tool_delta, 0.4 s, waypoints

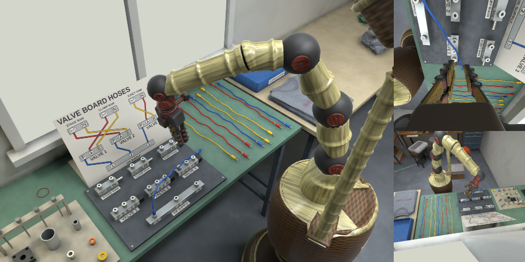R -71 863 865, 17 97 18, -74 1 67, 22. Base. Camera 1049, 0 69 72, 100 1 0

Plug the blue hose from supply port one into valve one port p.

R461536559526496454500 B500500500
